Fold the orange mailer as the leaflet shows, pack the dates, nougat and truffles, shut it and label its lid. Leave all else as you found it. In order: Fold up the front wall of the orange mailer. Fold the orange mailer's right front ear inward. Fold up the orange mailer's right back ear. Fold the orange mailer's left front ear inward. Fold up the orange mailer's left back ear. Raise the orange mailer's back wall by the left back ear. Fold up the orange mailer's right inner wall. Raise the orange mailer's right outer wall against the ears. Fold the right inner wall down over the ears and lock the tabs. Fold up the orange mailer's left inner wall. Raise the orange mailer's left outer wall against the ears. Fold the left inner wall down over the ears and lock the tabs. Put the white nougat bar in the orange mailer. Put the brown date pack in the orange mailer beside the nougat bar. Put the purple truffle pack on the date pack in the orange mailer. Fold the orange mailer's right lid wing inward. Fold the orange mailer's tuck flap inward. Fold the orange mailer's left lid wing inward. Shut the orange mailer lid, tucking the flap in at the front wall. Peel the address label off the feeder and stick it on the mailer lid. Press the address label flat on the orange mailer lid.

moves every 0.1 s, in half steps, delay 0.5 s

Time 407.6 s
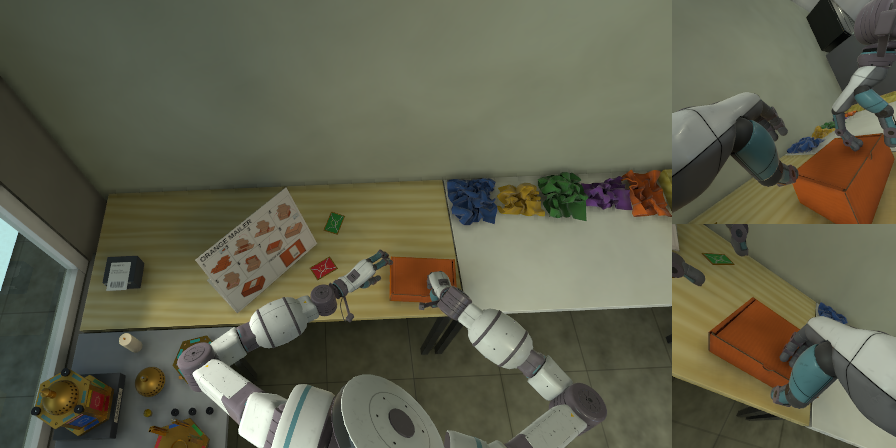C562 R584917405500600499503501600049t521523654i530594655m506592654e666863297 L536898420565564541458575449060t521483653i530402654m506402654e389881332

R537428497503484500500t500512500i500489500m500488500 L463434520496484515500t500496500i500504500m500505500e468408543
R550440493498478499500t500512500i500488500m500489500 L463438520496484515500t500496500i500504500m500504500e473414537
R558440493497476500500t500504500i500495500m500495500 L465432524498484516500t500498499i500502500m500501500
R559442494496474502500t500504500i500495500m500496500 L465434524496484515500t501488498i500507499m500503499
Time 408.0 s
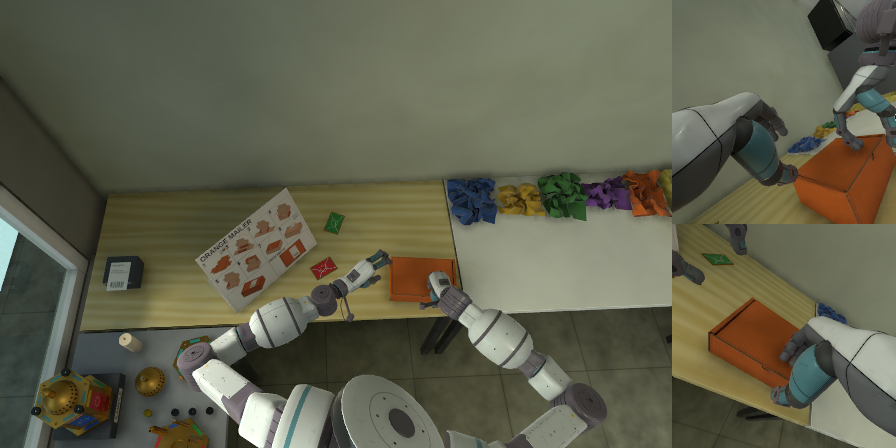C562 R585913405500600501503499600055t521520654i530596655m506596655e668861297 L534895422562565543458574447054t521480654i530405654m506405654e386875335

R555448493494476501500t500502499m500498499 L463434523496482515500t500499500i500501500m500501500
R535466496496484502500t501509498i500494499m500496499 L463434523496482515500t500495500i500503500m500503500
R514488498t500501500i500499500m500499500 L467438521498484513500t499505501i500498501m500500501
R502500501 L479462514498490509500
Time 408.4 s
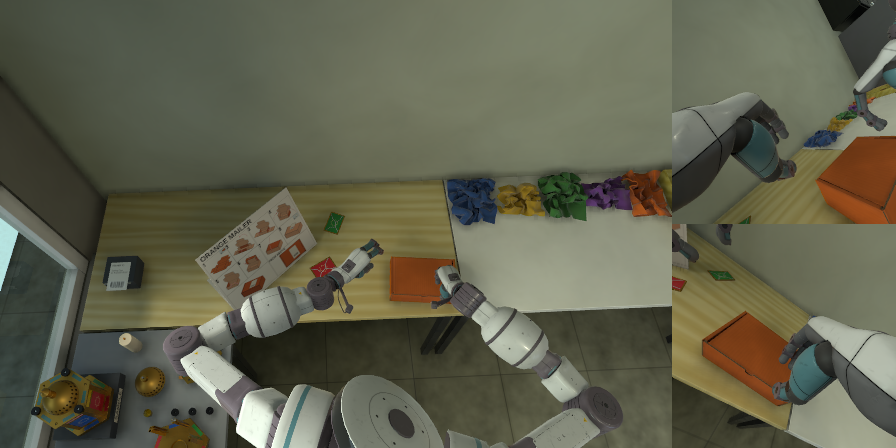C562 R593899404501600503491497600030t522533654i530584655m506583655e675850291 L526881426550572548458569441041t521473654i530411654m506412654e380858342

Lm500499500
Rm500501500 L499498502
hold
B501500501
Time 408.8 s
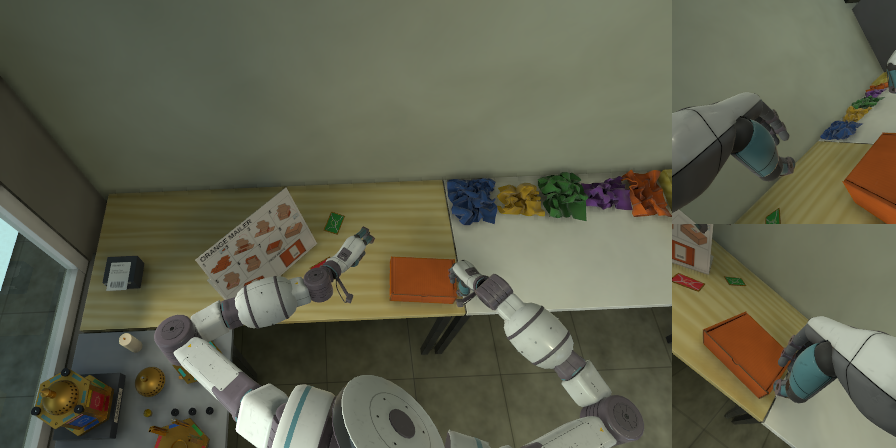C562 R602890403499600500477500597020t522538652i530579654m506579654e679844287 L518867431536578551459563434033t522467653i530415654m506414654e378848346

B503499507
B508496518
B514493532
B520490544
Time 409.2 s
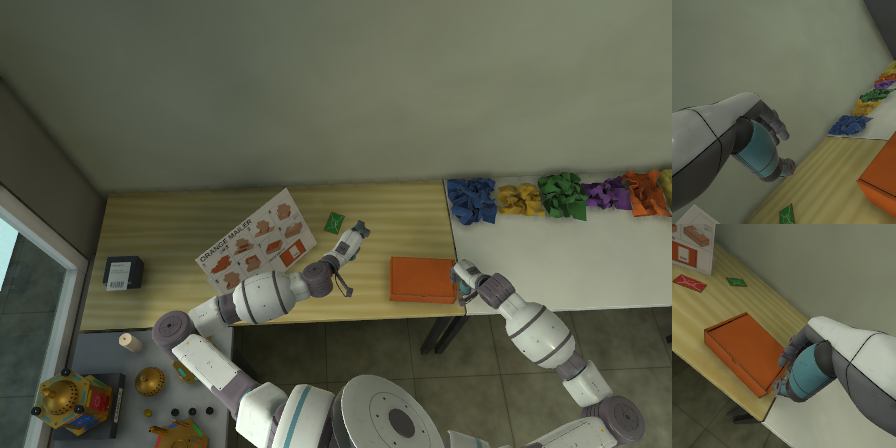C562 R602890403499600500477500597024t522536653i530581655m506580655e679844287 L516864433533579552459561432038t521471653i530413655m506413654e378846347

B525488555
B530486564
B533485572
B535484577
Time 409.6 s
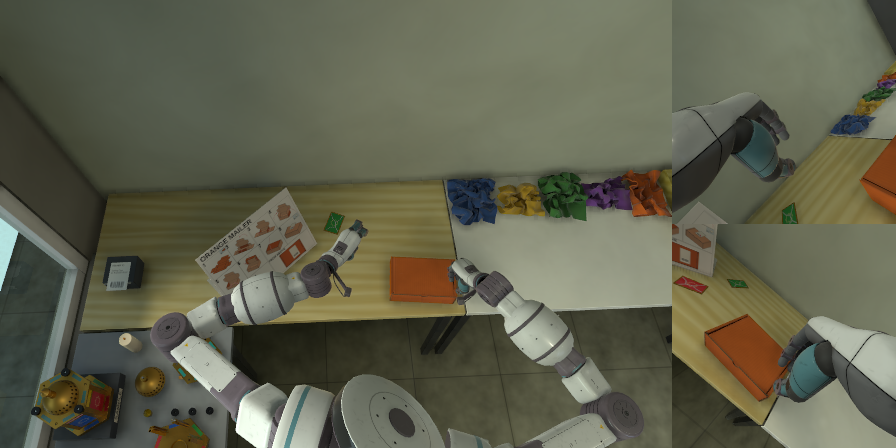C562 R598889407499600500474500597024t522536653i530581655m506580655e679844297 L511864433531579553461562431038t521471653i530413655m506413654e376846343

B536484579
B536484579
B535484577
B533485573
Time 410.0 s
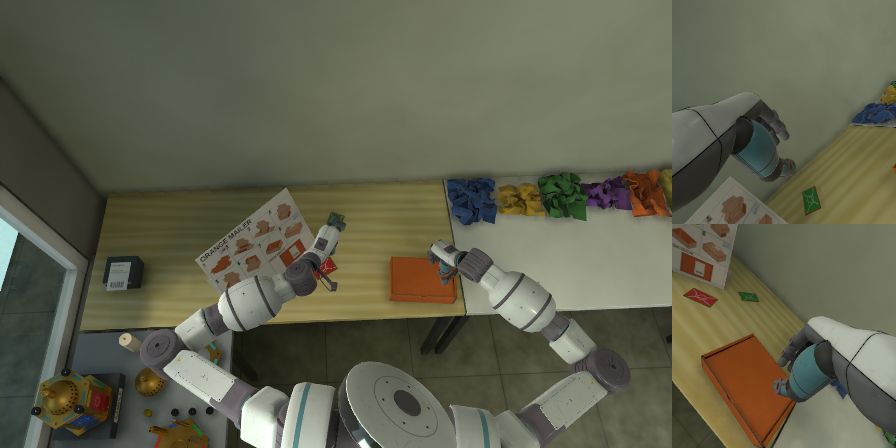C562 R579889428499600500458500591024t522536653i530581655m506580655e677844335 L489864440522579557473561426038t521471653i530413655m506413654e371846326

B529486565
B525488556
B520490545
B515493533
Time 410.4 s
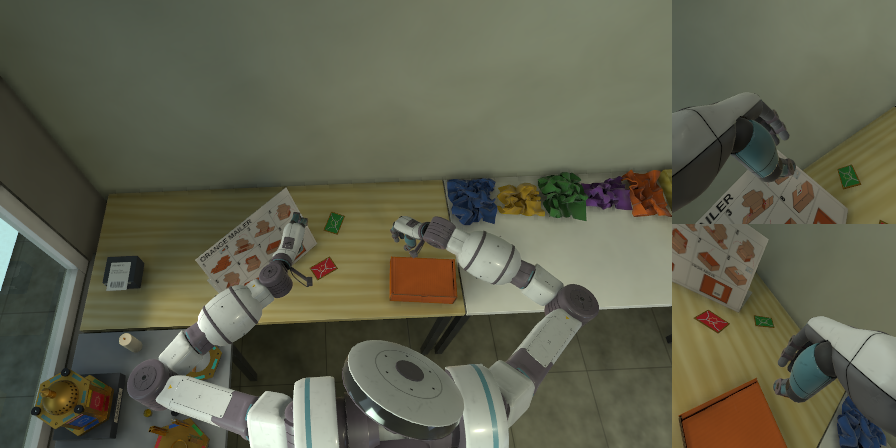C562 R548890451499600499439500579024t522536653i530581655m506580655e663844382 L457864442508579561491561422038t521471653i530413655m506413654e368846304

B509496520
hold
hold
L502498497
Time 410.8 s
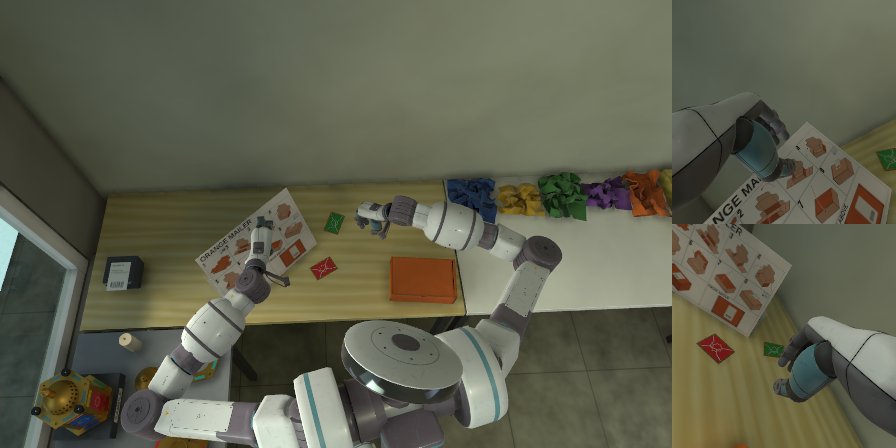C562 R519890463500600499425500567024t522536653i530581655m506580655e647844415 L432864438497579561505561421038t521471653i530413655m506413654e369846287

hold
hold
hold
hold
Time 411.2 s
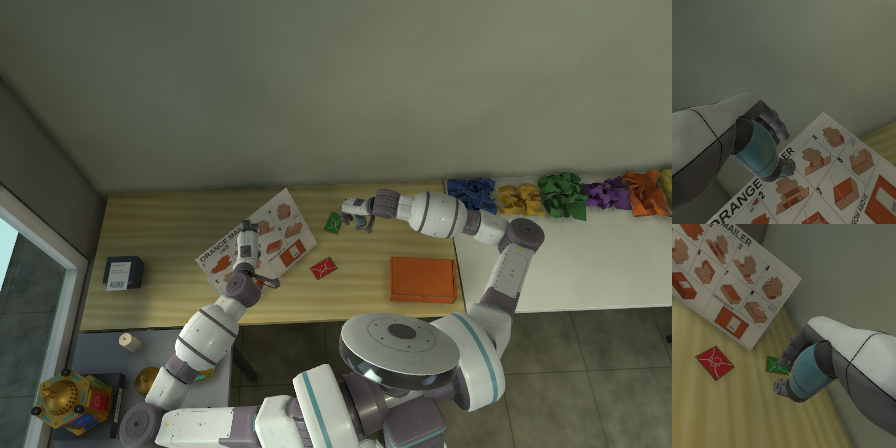C562 R511890466500600499422500563024t522536653i530581655m506580655e643844421 L425864436494579561509561421038t521471653i530413655m506413654e369846284

hold
L464476498497488508500
L427456498494476518500
L408444499493470522500
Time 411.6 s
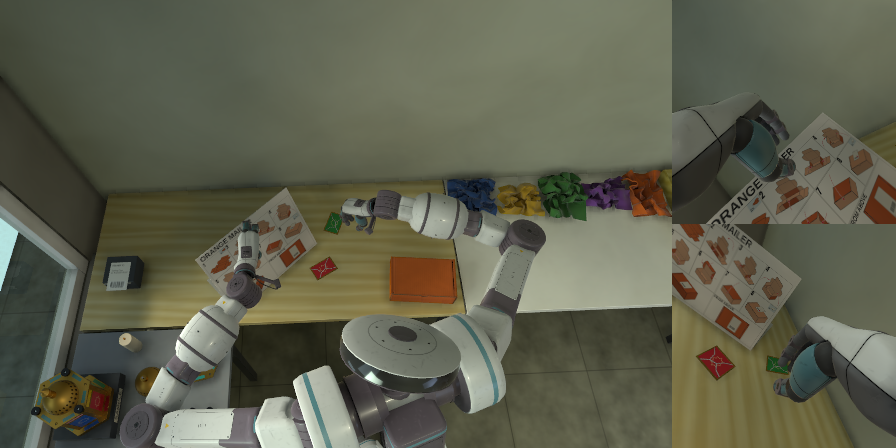C562 R511890465500600499422500563024t522536653i530581655m506580655e643844421 L426864436494579561509561422038t521471653i530413655m506413654e369847284

L408448499492468521500
L404454498493468520500e493478512
L398466496493470520500e494478505
L394482496493474520500e495482496
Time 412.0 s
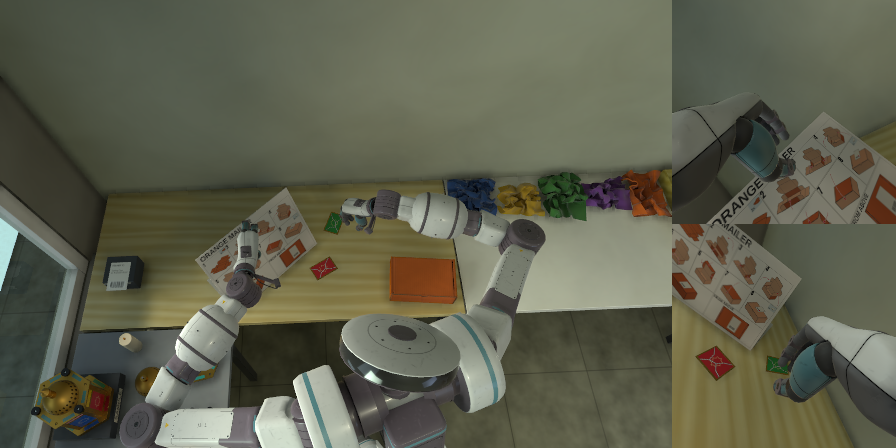C562 R511890465500600499422500563024t522536653i530581655m506580655e643844421 L421861435488579560511561421038t521471653i530413655m506413654e369844284

L392494492494476518500e497486490
L390506490495480516500e498490483
L391514489496482515500e499492484
L393518490496482515500e499494484
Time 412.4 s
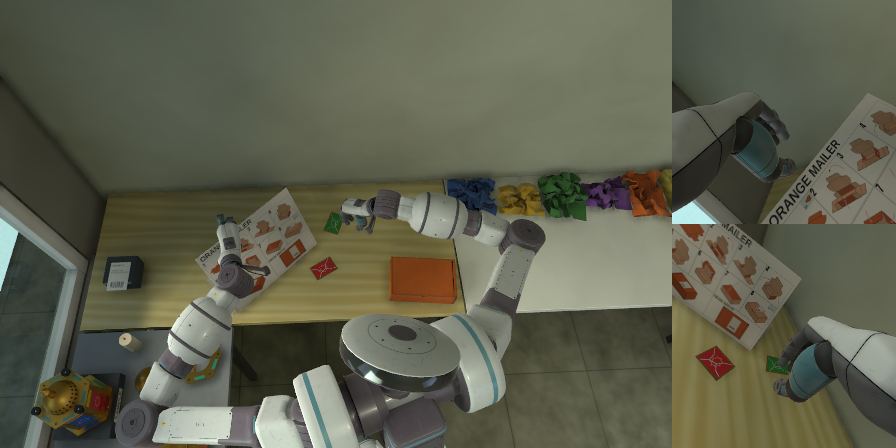C562 R511890465500600499422500563024t522536653i530581655m506580655e643844421 L400851435464579550519559422038t521471653i530413655m506413654e367840286

L393518490496482515500e500494487
L394520488495482514500e500496490
L394526486496484512500e500498490
L396528482499486512500
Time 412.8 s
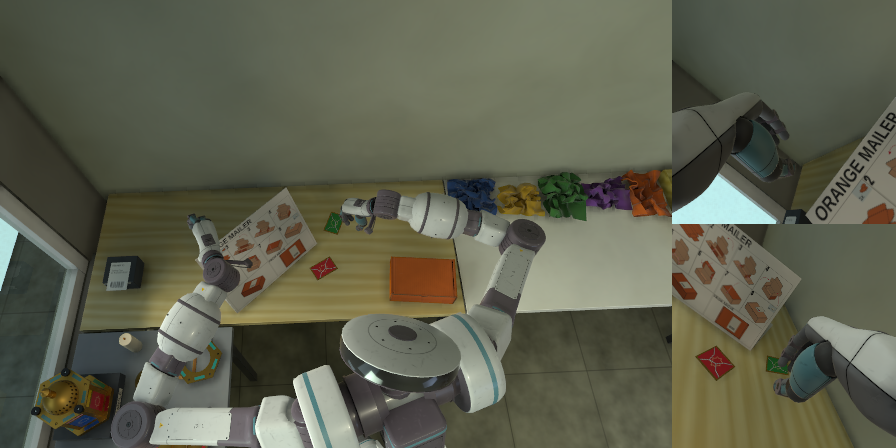C562 R511890465500600499422500563024t522536653i530581655m506580655e643844421 L377850433448575540525558423038t521471653i530413655m506413654e367837283

L398538476500490510500
L404544468501492508500
L407552464
L411556462502498504500
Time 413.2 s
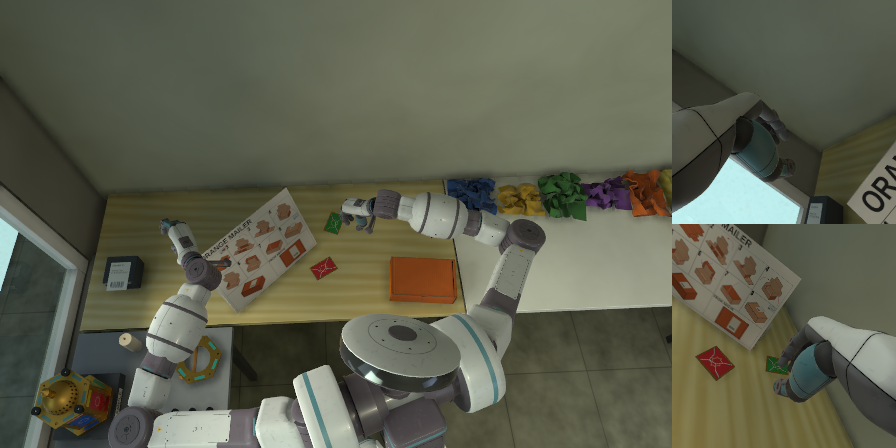C562 R511890465500600499422500563024t522536653i530581655m506580655e643844421 L354854430437571530529558424038t521471653i530413655m506413654e367836281

L413558460504498505500e501488466
L414560458505498504500
L414560458505500504500
L414560458505500504500
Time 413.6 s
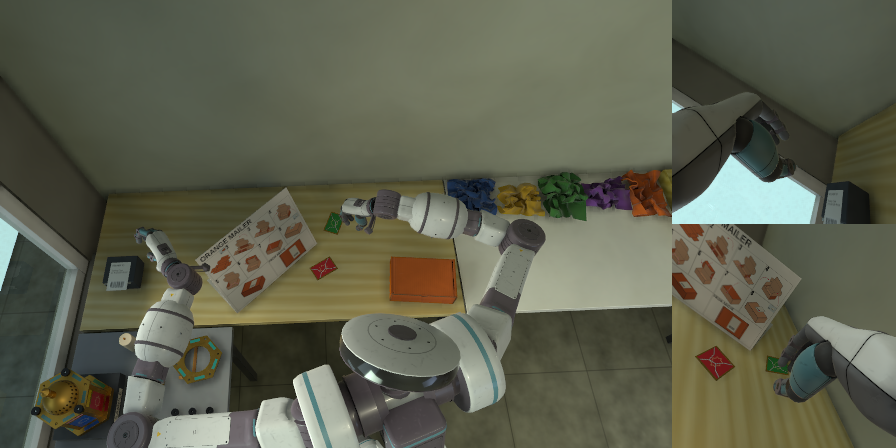C562 R511890465499600499422500563024t522536653i530581655m506580655e643844421 L333862425430567526531560426038t521471653i530413655m506413654e367836274

L414560458
L415558460503498502500
L417556461505498504500
L426552465
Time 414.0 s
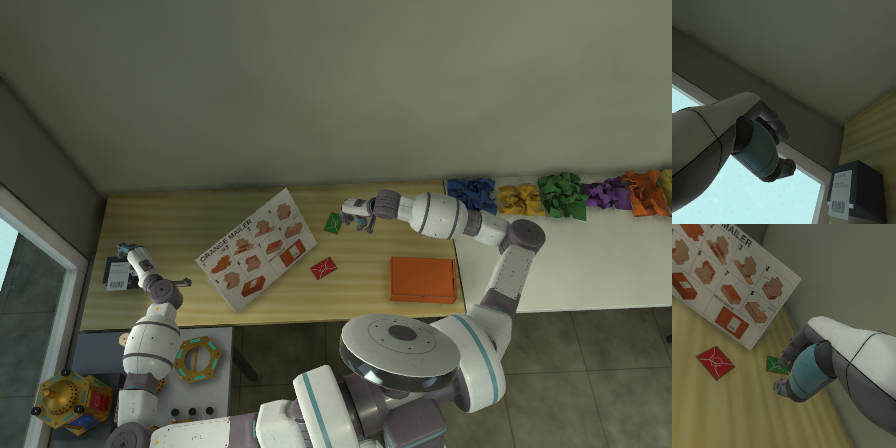C562 R511890465499600499422500563024t522536653i530581655m506580655e643844421 L314874416428565527530563428038t521471653i530413655m506413654e367834268

L437542471503500502500e502512504
L465524484
L489510494
L502500501
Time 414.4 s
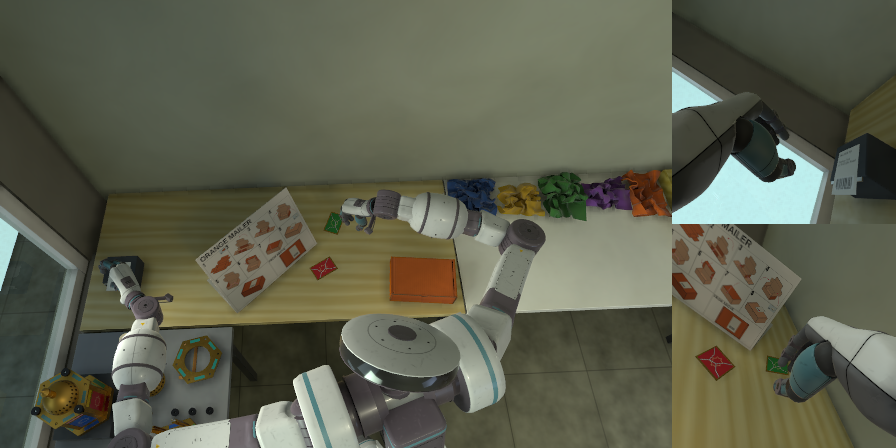C562 R511890465499600499422500563024t522536653i530581655m506580655e643844421 L296887408427562528529565430038t521471653i530413655m506413654e368837266

hold
hold
hold
L500500500
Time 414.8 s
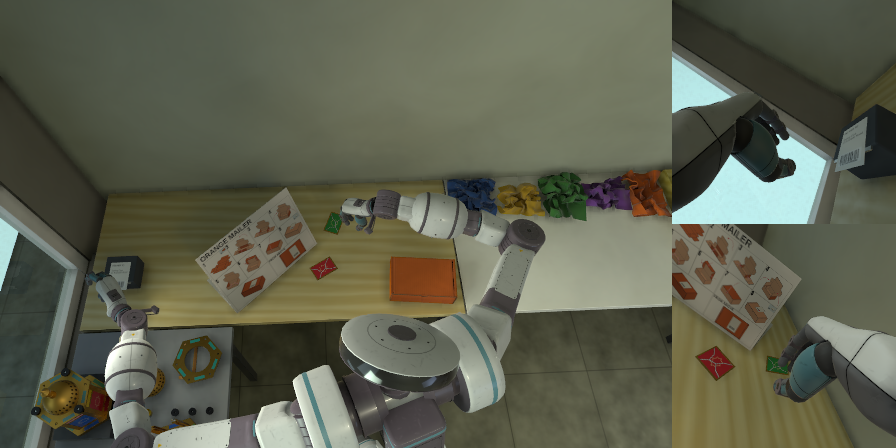C562 R511890465500600499422500563024t522536653i530581655m506580655e643844421 L285894403426561529528567431038t521471653i530413655m506413654e369839267

L501498498
hold
hold
hold
hold
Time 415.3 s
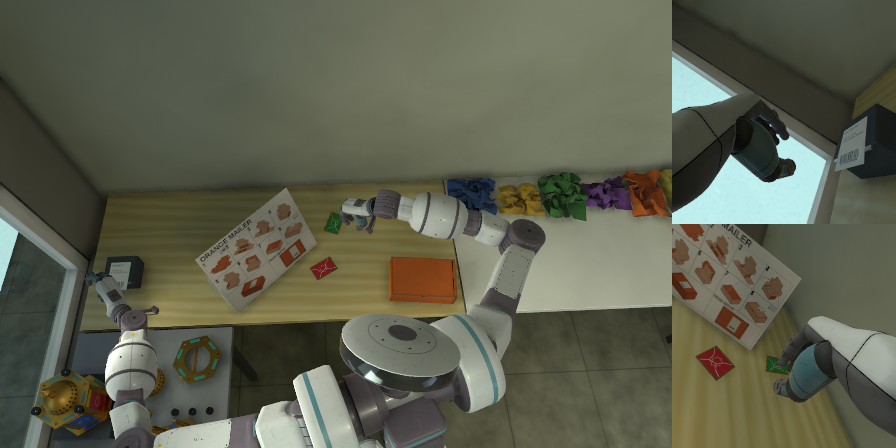C562 R511890465500600499422500563024t522536653i530581655m506580655e643844421 L286894403426561529528567431038t521471653i530413655m506413654e369839267

L508530509498502503500t500502500i500498500m500498500
L517558518494502505500
L523578522494502505500
L519574522495502506500
L517570520496504505500
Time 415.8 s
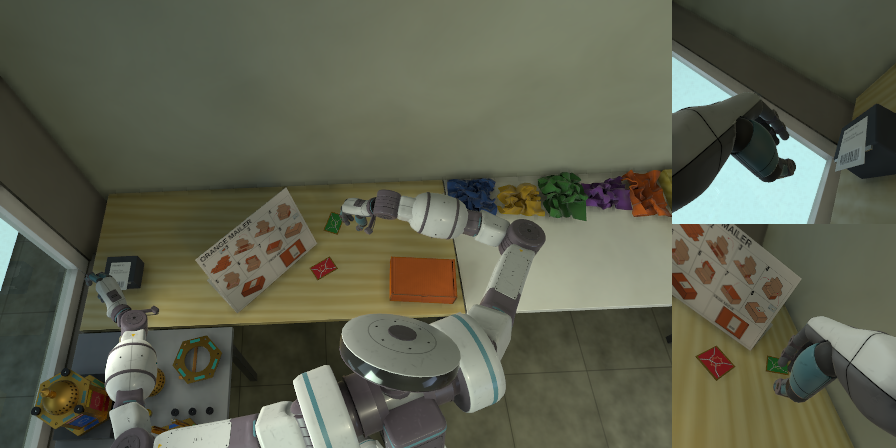C562 R511890465500600499422500563024t522536653i530581655m506580655e643844421 L286894403426561529528567431038t521471653i530413655m506413654e369838266

L512560521498502503500e510538530
L506548519
L502538517499500502500
L501522508
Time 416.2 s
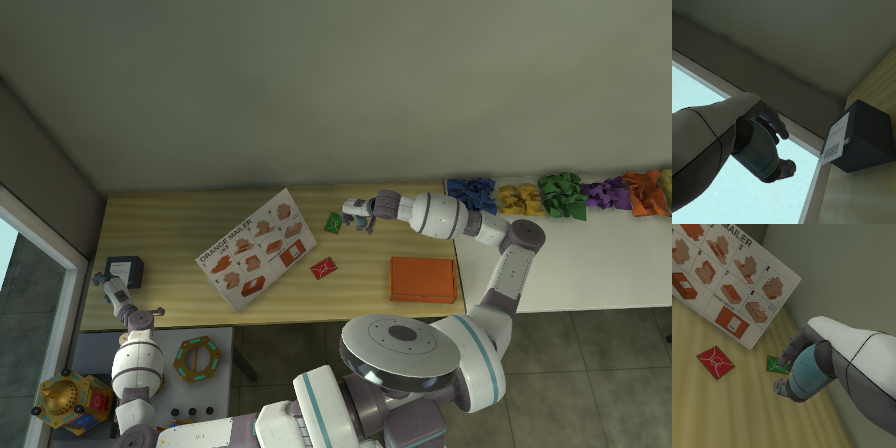C562 R511890465500600499422500563024t522536653i530581655m506580655e643844421 L289905406425560528525565429041t521473653i530411655m506411654e370847271

hold
L498498499
hold
L499500502
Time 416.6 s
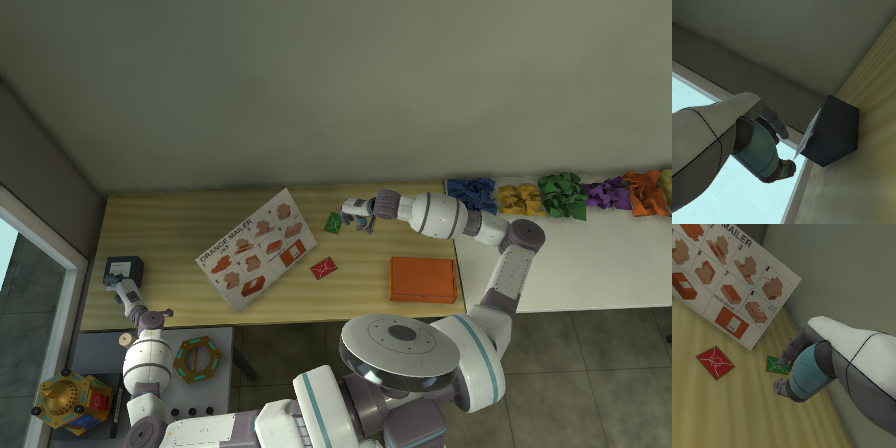C562 R511890465500600499422500563024t522536653i530581655m506580655e643844421 L291917410424558528523565427041t521473653i530411655m506411654e372855277

L496506509
L490510517
L490508523
L494504525
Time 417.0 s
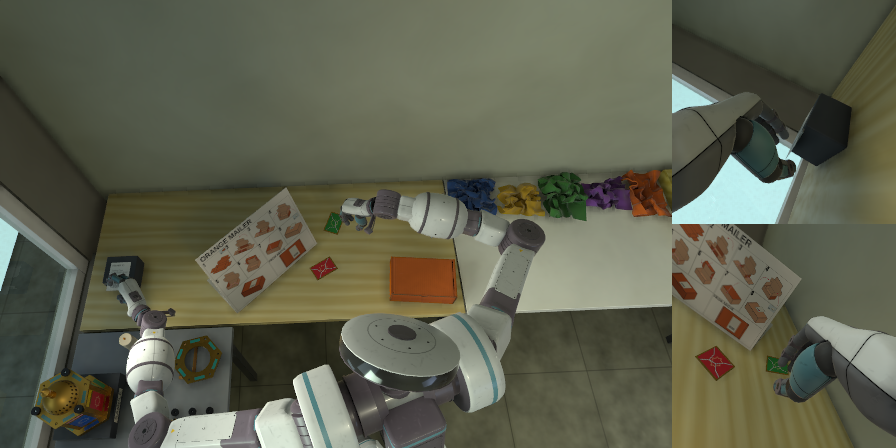C562 R511890465500600499422500563024t522536653i530581655m506580655e643844421 L291919411424558528523565427041t521473653i530411655m506411654e373855278

L495502526
L496500525
L500498517
hold
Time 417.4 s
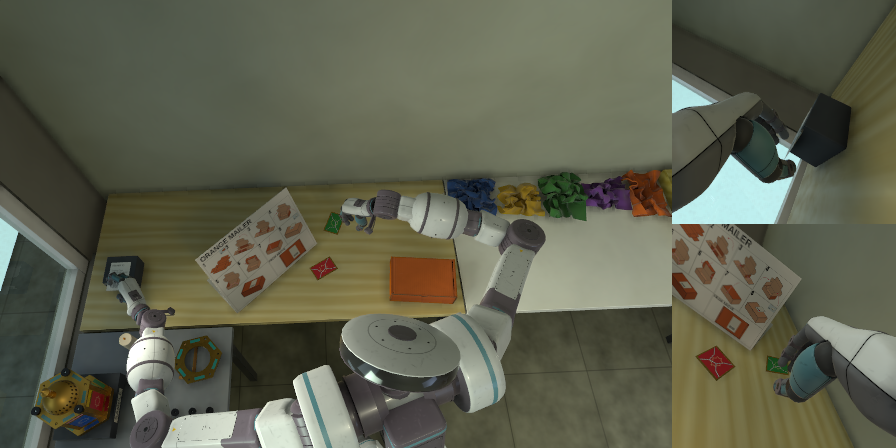C562 R511890465500600499422500563024t522536653i530581655m506580655e643844421 L289920413424558528523565427041t521473653i530411655m506411654e373858281

hold
hold
hold
L501500498t500497500i500503500m500502500
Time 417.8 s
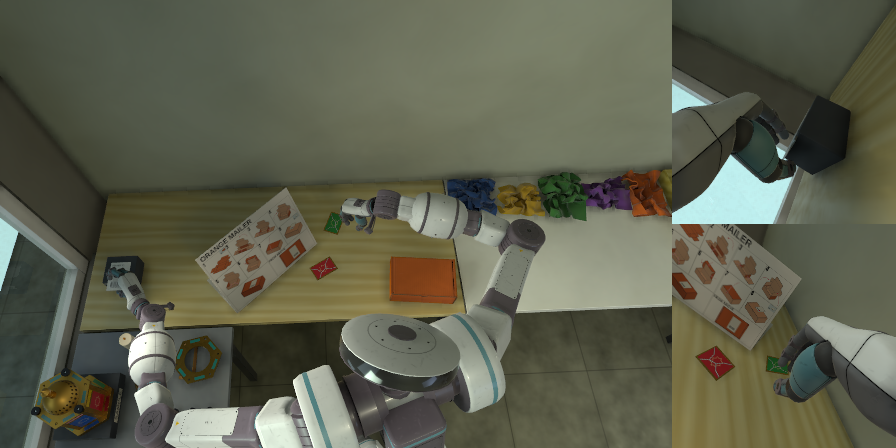C562 R511890465500600499422500563024t522536653i530581655m506580655e643844421 L289920419424558528523565427041t521473653i530411655m506411654e374860286

L502500497502500501500t500494500i500506500m500505500
L502500494503500500500
L502500494503500500500t500495500i500506500m500505500
L501498496504500501500t500496500i500506500m500505500
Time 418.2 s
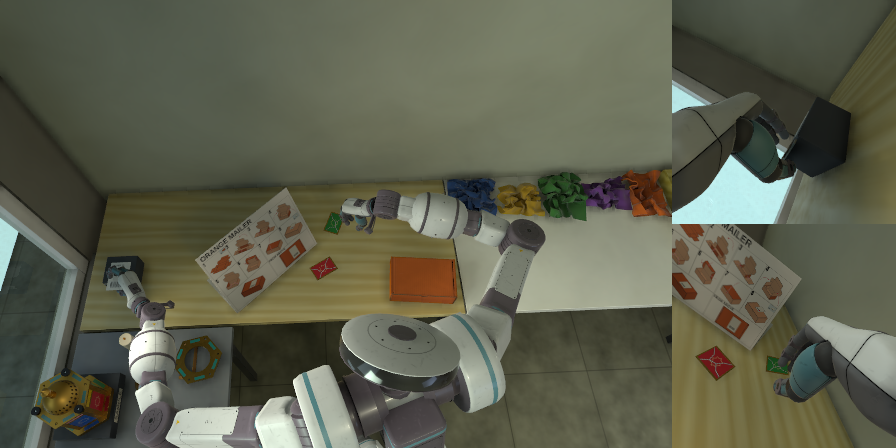C562 R511890465500600499422500563024t522536653i530581655m506580655e643844421 L289920419424558528523565427041t521473653i530411655m506411654e374860285

L501498496t500496500i500506500m500505500
L501498496503500502500t500496500i500506500m500505500
L501498496503500502500t500495500i500506500m500505500
L501500496504500501500t500495500i500506500m500505500
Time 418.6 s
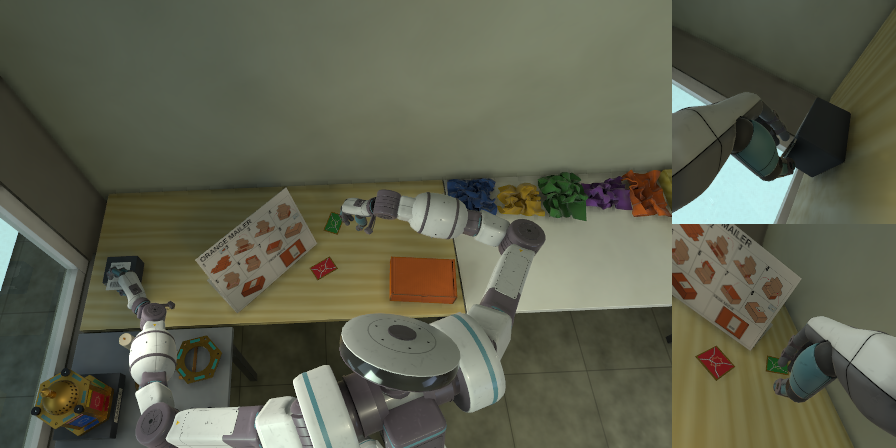C562 R511890465500600499422500563024t522536653i530581655m506580655e643844421 L289920418424558528523565428031t521468653i530417655m506415654e374860284

L501498496504500501500t500495500i500506500m500505500
L501498496t500495500i500506500m500505500
L502498497503500502500t500495500i500507500m500505500
L502496497504500501500t500495500m500505500
